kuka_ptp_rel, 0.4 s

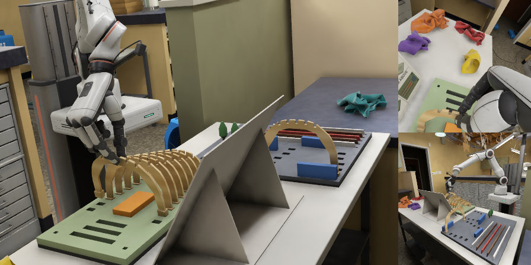R joints 33 25 93 -38 47 65, 611 -394 184, 20 18 -96, 2 -98 -18, 0, tips 22 55 176, 24 76 178, 9 64 89, -14 61 79, -31 59 72. Torso joints 484. Base. Camera 1503 -1082 575, -64 70 -31, 76 65 -10

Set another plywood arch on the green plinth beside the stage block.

PTP_REL {A1 1.17, A2 -1.59, A3 3.65, A4 1.90, A5 -4.92, A6 1.89}
